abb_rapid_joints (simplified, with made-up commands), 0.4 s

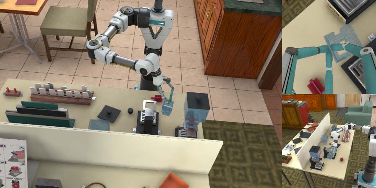R joints 89 25 -83 96 -95 65 -42, 545 142 141, 17 48 -86, 42 -83 -38, 0, tips 0 -3 199, 7 5 199, -5 3 199. Torso joints 292. Camera 1705 33 1357, -70 -4 -71, -12 99 6
MoveAbsJ [88.6,25.3,-82.6,96.1,-95.1,65.0,-42.4], v10, fine, tool0;
g_MoveTo 0.0;
Set_thumb [0.0,-3.2,198.8];
Set_index [7.1,5.1,199.2];
Set_middle [-4.8,2.9,198.8];
Set_torso [291.9];

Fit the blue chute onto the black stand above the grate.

MoveAbsJ [96.8,20.5,-82.0,98.3,-101.8,72.0,-12.7], v150, fine, tool0;
g_MoveTo 20.3;
Set_thumb [0.0,14.1,191.7];
Set_index [-14.6,-8.7,188.6];
Set_middle [16.2,-9.7,188.4];
